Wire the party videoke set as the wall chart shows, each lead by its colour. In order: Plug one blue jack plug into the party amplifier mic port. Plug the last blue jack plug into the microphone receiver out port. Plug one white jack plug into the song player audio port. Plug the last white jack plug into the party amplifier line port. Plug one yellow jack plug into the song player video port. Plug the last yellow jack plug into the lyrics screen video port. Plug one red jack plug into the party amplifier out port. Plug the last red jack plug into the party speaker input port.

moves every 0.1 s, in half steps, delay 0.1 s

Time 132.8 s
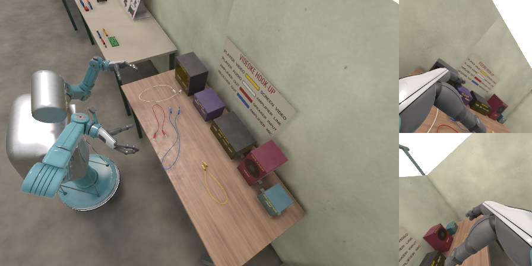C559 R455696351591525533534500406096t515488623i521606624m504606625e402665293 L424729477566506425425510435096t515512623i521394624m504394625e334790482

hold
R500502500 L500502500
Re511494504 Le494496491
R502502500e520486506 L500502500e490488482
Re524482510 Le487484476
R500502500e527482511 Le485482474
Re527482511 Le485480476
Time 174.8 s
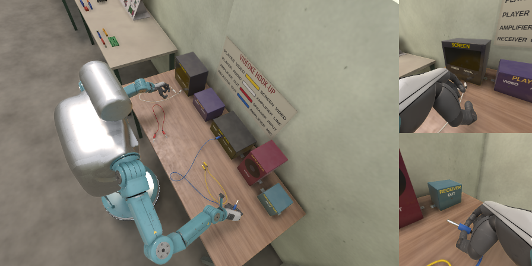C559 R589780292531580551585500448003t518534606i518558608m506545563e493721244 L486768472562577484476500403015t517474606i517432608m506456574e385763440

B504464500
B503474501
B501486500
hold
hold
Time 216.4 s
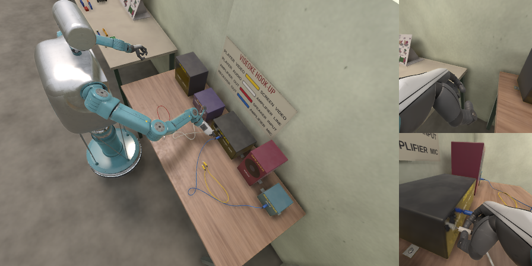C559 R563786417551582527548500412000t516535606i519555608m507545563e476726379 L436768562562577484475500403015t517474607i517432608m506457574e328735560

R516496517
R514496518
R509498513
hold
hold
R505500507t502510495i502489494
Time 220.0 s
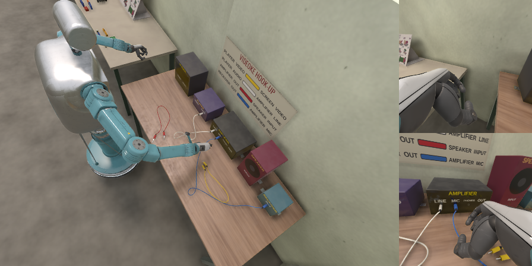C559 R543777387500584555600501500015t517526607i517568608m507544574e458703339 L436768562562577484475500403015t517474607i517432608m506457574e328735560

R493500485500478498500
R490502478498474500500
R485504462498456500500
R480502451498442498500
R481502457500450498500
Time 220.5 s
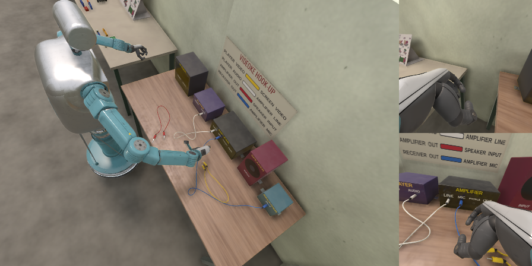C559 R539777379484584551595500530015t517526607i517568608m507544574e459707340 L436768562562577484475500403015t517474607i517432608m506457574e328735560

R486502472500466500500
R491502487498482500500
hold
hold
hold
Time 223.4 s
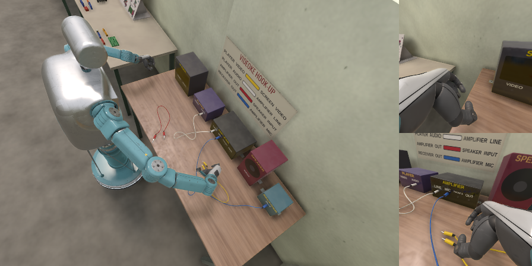C559 R553777349474585546587500550015t517526607i517568608m507544574e480712321 L453768536562577484475500403015t517474607i517432608m506457574e345735535

R497524493
R499512494e499516504
hold
hold
hold
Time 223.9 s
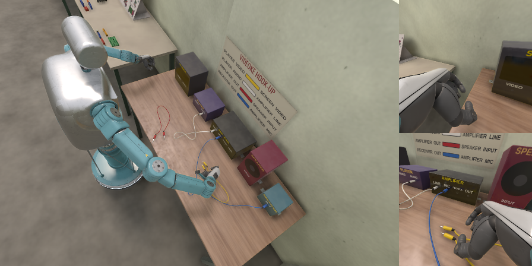C559 R552782347474585546587500549015t517526607i517568608m507544574e480716322 L453768536562577484475500403015t517474607i517432608m506457574e345735535

R492510512503500495500t500505500i500495500
R485524525506500491500
R478540533510500486500i500495500e472524481
R479550537509500484500i500497500e469540490
R483548528506500489500t500501500e478542500
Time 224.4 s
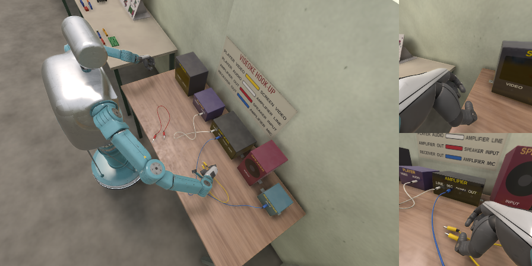C559 R550787352479584549587493549009t517530607i518563608m507544574e477718320 L453768536562577484475500403015t517474607i517432608m506457574e345735535

R490536514503502493500t500502500e489534506
R497522505t501501499i501497499e495522507
R500510500502500500500t500501500i500499500e499512506
R500502500t500501499i500497499e500506502
Rt500501500i500501500e498502500
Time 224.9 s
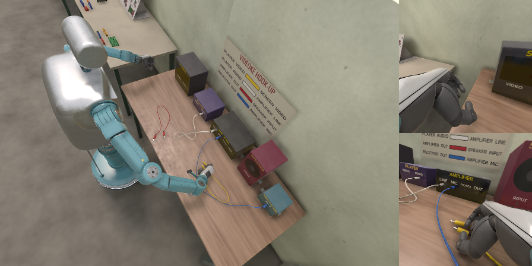C559 R547795356485584552587486548005t518532606i518560607m507544574e473726321 L453768536562577484475500403015t517474607i517432608m506457574e345735535

hold
Rt500500501
hold
hold
R500506502t500502500i500498501
R498510502t500505499i500495500
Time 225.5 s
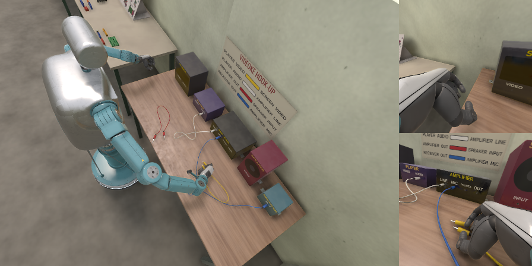C559 R547795356484584552586486548004t518533607i518561608m507544574e473726321 L453768536562577484475500403015t517474607i517432608m506457574e345735535

R498508500
Rt500503500i501495500
R500502500t500498499i500499499
Rt501501498i501497498m500500499
R498502498t501504497i501495497m500500497
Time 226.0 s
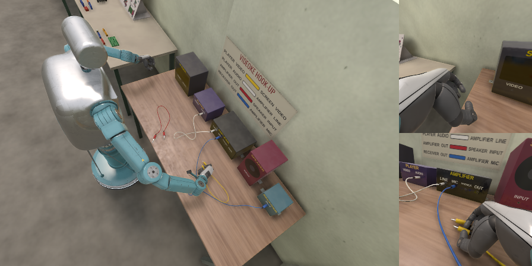C559 R547797356484584552586486548000t518535606i519557608m507544574e473727321 L453768536562577484475500403015t517474607i517432608m506457574e345735535

R493500495i501495497e488502492
R482500489t500506497i501494497m500500497e478502482
R473500485m500500497e473498475
R468500482m500500497e470494473
R470500481i501493497m500500497e471494475
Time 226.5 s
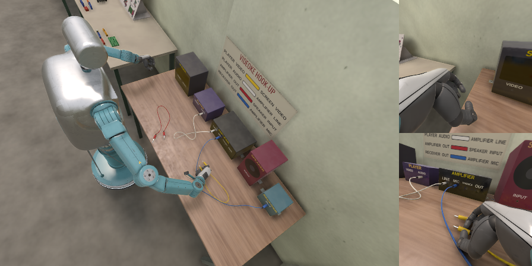C559 R543797354484584552586486548000t518536606i519557608m507544569e470727318 L453768536562577484475500403015t517474607i517432608m506457574e345735535

R477500488e479498484
R489500494m500500497e486500492
R495500497e493502497
Rm500500497
hold
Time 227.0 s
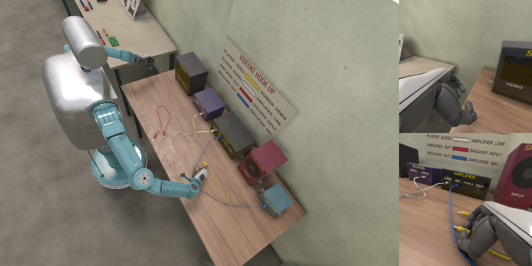C559 R539797351484584552586486548000t518536606i519557608m507544565e465727314 L453768536562577484475500403015t517474607i517432608m506457574e345735535

hold
Rt501505498i501494497m500501500
Rt500500499i500501498m500500504
Rt500494501i499507499m500500506
Rt499493500i498510500m500500506
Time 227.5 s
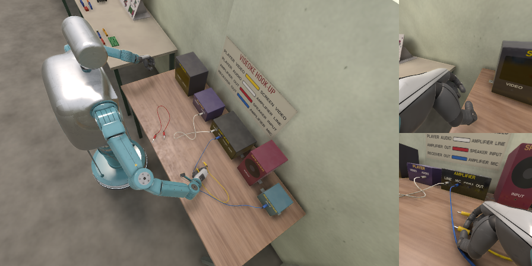C559 R539797351484584552586486548000t518535606i519557607m507544566e465727314 L453768536562577484475500403015t517474607i517432608m506457574e345735535

Rt499491501m500500506
Rt499493500m500499505
Rt499494501
hold
hold
hold
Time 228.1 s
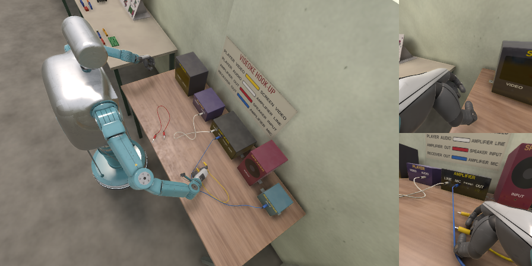C559 R539796351484584552587486548014t518526606i517567608m507543574e465727314 L453768536562577484475500403015t517474607i517432608m506457574e345735535

R498502498498500502500
R498504498495500505500
R500504500494500509500t498498501
R500504500492500514500e510500508
R500504500492500514500t498499500
R502504500494500509500t499499500
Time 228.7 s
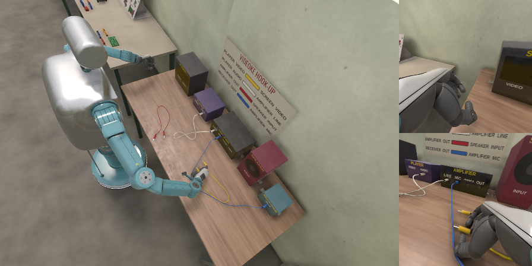C559 R538797351479585549587494548014t517526607i517567608m507543574e466726315 L453768536562577484475500403015t517474607i517432608m506457574e345735535

R502502498497500505500
R500502498498500502500
Rt499500501
Rt499499500i500499499
Rt500502499i500497499m500500499
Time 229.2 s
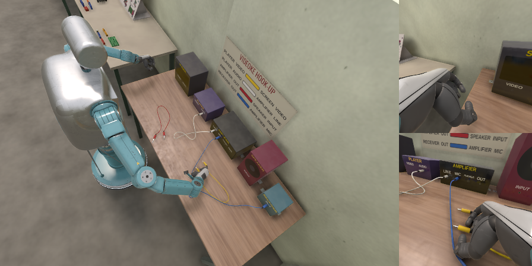C559 R538797351474585546588500548014t517526606i517567608m507543574e468725316 L453768536562577484475500403015t517474607i517432608m506457574e345735535

Rt500501500i500499500m499500500
Ri500501501
Rm500501501
R502500502t500505500i500495500
R502500502500498502500
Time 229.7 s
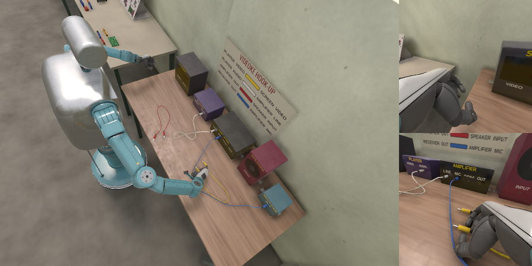C559 R538797351474585546588500548013t517527606i518566608m506543574e468725316 L453768536562577484475500403015t517474607i517432608m506457574e345735535

R503502504499496504500i501495500
R503502504495492507500i501495500
R503502504494492509500t500502500i500495500
R503502504496492509500t500502500i500495500
R502502502495492507500t500503500i500496500
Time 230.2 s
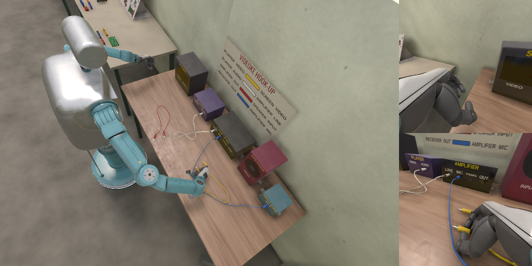C559 R539797351468585543585506552003t517532606i519558607m506544574e471726319 L453768536562577484475500403015t517474607i517432608m506457574e345735535

R502502502495494505500t500499500
Rt501502499i501498499m500500499
Rt501506496i501496497m500500497
Rt501510495i501494496
Rt501508496m500500497
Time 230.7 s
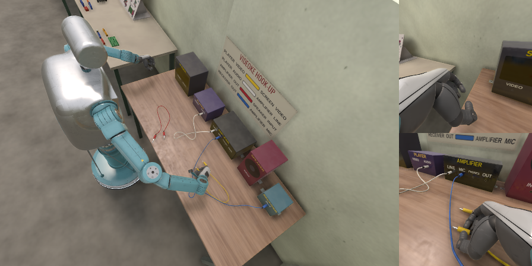C559 R539797352463584539583510556001t518534606i519555607m506544573e474727322 L453768536562577484475500403015t517474607i517432608m506457574e345735535

Rt501509496i502492496m500500497
Rm500500497
Ri501491496m500500497
R500494502t500506497i499494497m500500497
R498476511500504500500t500505498i500495498m500500497
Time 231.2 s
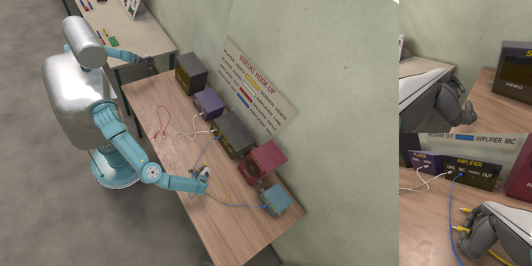C559 R539797352463584539583510556000t518535606i520555607m507544568e474727322 L453768536562577484475500403015t517474607i517432608m506457574e345735535

R497456525502512500500t500504498i501496498m500500497
R488450553502524500500m500500497
R482456577502532500500
R479470579504532499500i501495497m500501498
R483482569504528499500t501505498i501494497
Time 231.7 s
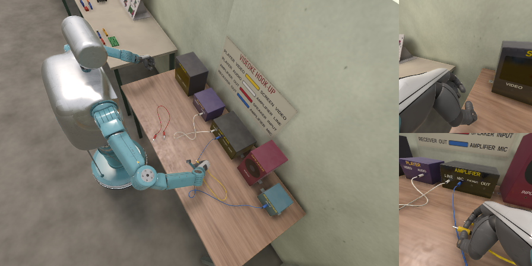C559 R537788362470584544590510542000t518535606i519555608m507544564e469714312 L453768536562577484475500403015t517474607i517432608m506457574e345735535

R485490560502526500500t501506497i501493496
R488490555502526500500t501507497
R489492549504522499500
R490494543504518499500
R489496539502516500500t500504498i501496497
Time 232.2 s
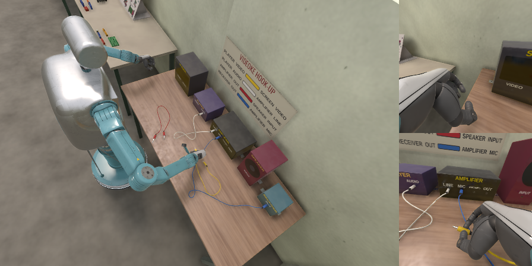C559 R534784379482584552598508520000t518535606i519555608m507545562e470706310 L453768536562577484475500403015t517474607i517432608m506457574e345735535

R491496538502516500500t500503498
R493498538502516500500i501496498
R489500549502522500500
R482500577502534498500
R479498600501544496500
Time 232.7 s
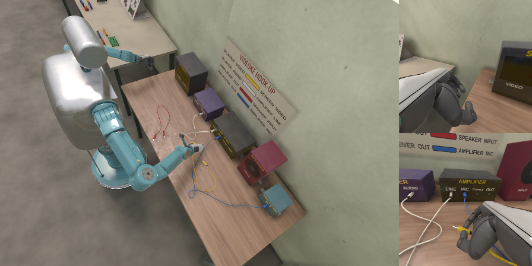C559 R531784390491583555600508504001t518535606i519555608m507545562e469712311 L453768536562577484475500403015t517474607i517432608m506457574e345735535

R478496608501550494500t501504498i501495497
R479498612501550494500t501505498i501494497
R475504613501548496500t501506497i501493496e490626636
R473506613501548496500t500507496i501492495e491602654
R473506613501548496500t500507497i501493496e488578667
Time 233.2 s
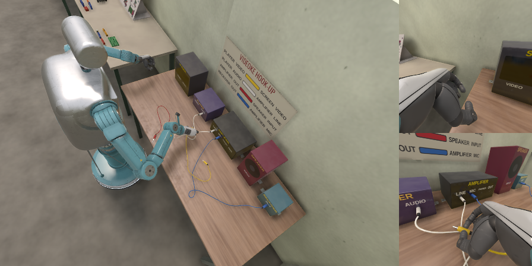C559 R526784419519582555592505462001t518535606i519555608m507545562e465748335 L453768536562577484475500403015t517474607i517432608m506457574e345735535

R473506615499548496500t500505498i501494497e483554674
R473508615499548496500t500504498i501495497e479528677
R473508611499546496500e485502666
R476506596499540496500e487484643
R480506577500532498500t500503498i501496497e484478615
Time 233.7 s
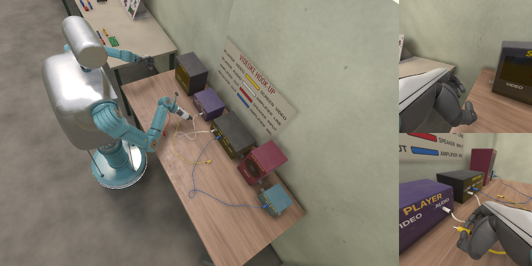C559 R521786449543580540567502425001t517535606i519555608m507545562e462760381 L453768536562577484475500403015t517474607i517432608m506457574e345735535

R486506554500522498500e489478580
R492504532500512498500t500503499e501480547
R497502515500506500500e508486521
Re507492507
R500500502
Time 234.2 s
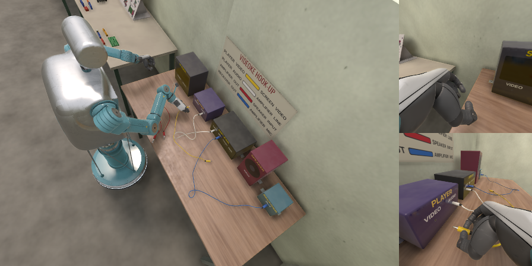C559 R518786462552580531551500414001t517534606i519555608m507545562e461755400 L453768536562577484475500403015t517474607i517432608m506457574e345735535

hold
hold
hold
hold
R509500506498504502500
R521500512497508505500e518476529
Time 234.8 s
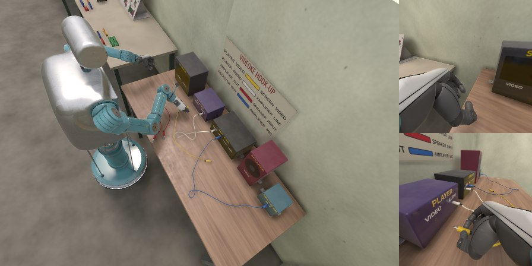C559 R518787462552580531551500414001t517534606i519555608m507545562e461755400 L453768536562577484475500403015t517474607i517432608m506457574e345735535

R532498520496510509500e528460539
R539498521496510509500e529450545
R532496520497508507500t501504498i501495497e520454541
R523496514497504505500t501505498i501494497e514466528
R514498508t501504498i501495497e511480514
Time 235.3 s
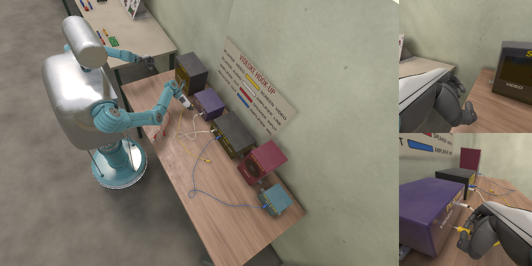C559 R527786467549584524544500410001t517534606i519555608m507545562e467744410 L453768536562577484475500403015t517474607i517432608m506457574e345735535

R507500503500500500500t501503499i501496498e509490504
Rt500503499
hold
hold
R502500500
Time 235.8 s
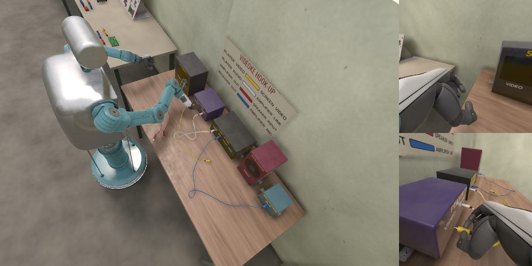C559 R528786468548584523544500410001t517534606i519555608m507545562e468742412 L453768536562577484475500403015t517474607i517432608m506457574e345735535

R502500502500500502500
R505500503
R505500505e507486507
R507500507e510484508
R509500504
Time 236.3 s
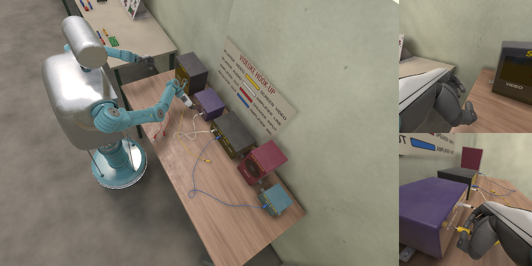C559 R529786468548585523544500410001t517534606i519555608m507545562e469740413 L453768536562577484475500403015t517474607i517432608m506457574e345735535

R505500503
Rt501504498i500495497
R502498502t501505498
Rt501506497i501493496
Rt502507497
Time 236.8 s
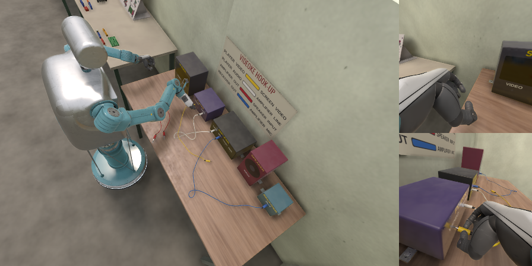C559 R530786469548585524544501410001t517534606i519555608m507545562e470739414 L452768536562577484475500403015t517474607i517432608m506457574e345735535

Rt502508496i502492495
R502500502500500498500i502491494
R504500501502500491500t502509496i502490494e505500495
R505500503506500489500
R509498504504500491500e509494496
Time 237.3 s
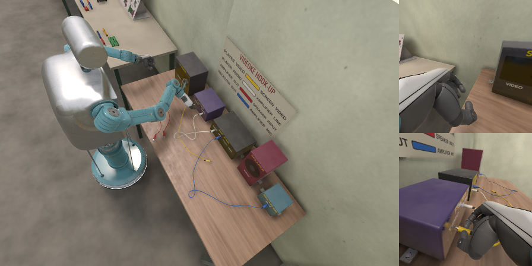C559 R530786469551583525544500410000t517535606i519555608m507545562e470739413 L452768536562577484475500403015t517474607i517432608m506457574e345735535

R511498506e509486504
Re505488505
R505498503
hold
hold
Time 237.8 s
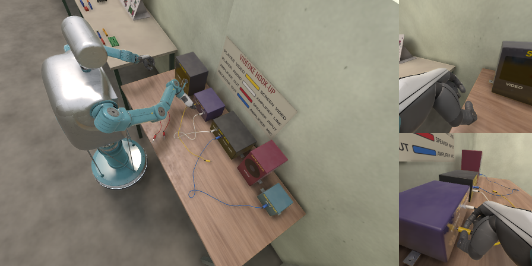C559 R531786469553581525544500410000t517535606i519555608m507545562e472737413 L452768536562577484475500403015t517474607i517432608m506457574e345735535

R502500502t502508497i502491495
Rt501504499i501496498
Rt500499500i499500500
R500500502i500501500
R493500495500494500500t500498500i499502500
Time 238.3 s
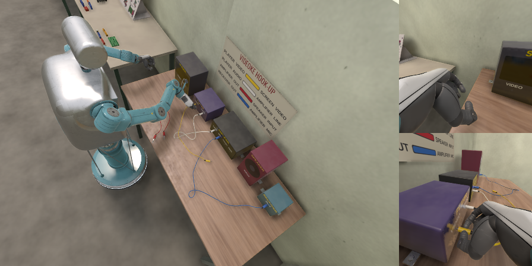C559 R531786469553581526544500410001t517534606i519556608m507545562e472738413 L453768536562577484475500403015t517474607i517432608m506457574e345735535

R484502489500490500500t500497501i499503500
R479504486500490500500t500496500i499504499
R479504488500490500500i499505500m500499502e512514467
R486502492t501500500m500499507
Ri500502500m500498507
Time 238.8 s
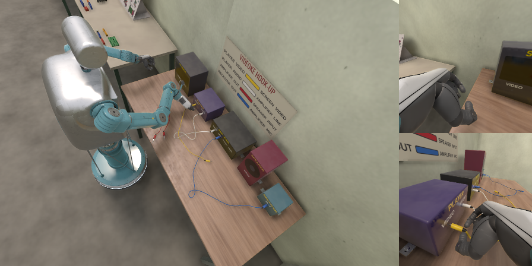C559 R527787467551581530551500414008t517530606i518561608m507544564e474742406 L453768536562577484475500403015t517474607i517432608m506457574e345735535

Rm500499507
Rm500500505
hold
Rm500500502
Rt500505500i500495500
hold
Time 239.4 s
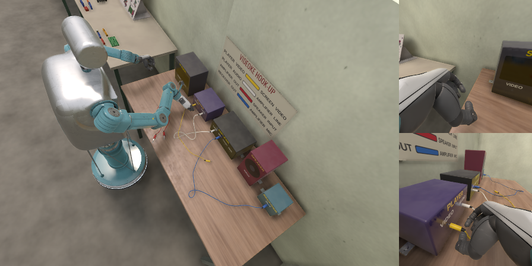C559 R526787467551581530551500414007t518531607i518562608m507543573e474742405 L453768536562577484475500403015t517474607i517432608m506457574e345735535

Ri501495500
Rt500502500i501495500
Ri501495500
Rt500502499i500498500
Rt500503499i500501499
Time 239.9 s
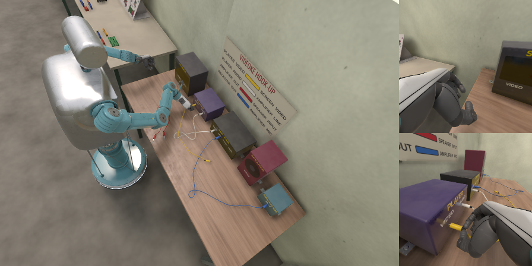C559 R526787467551581530551500414000t518535607i519555608m507543574e474742405 L453768536562577484475500403015t517474607i517432608m506457574e345735535

Rt500504499
Rt500504500i500501500
Rt500505500
hold
Rt501505499
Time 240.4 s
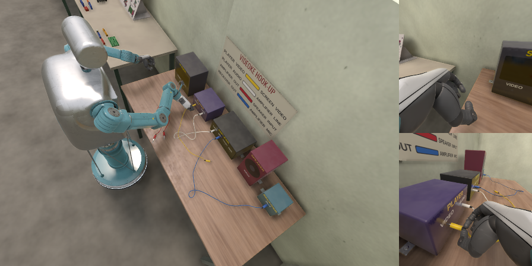C559 R526786467551581530551500414000t517538607i519557608m507543574e474742405 L453768536562577484475500403015t517474607i517432608m506457574e345735535

Rt501502498i500498499
Rt501504496i500495497m500500499
Rm500500497
Ri501495498
Rm500500497
Rm500500497
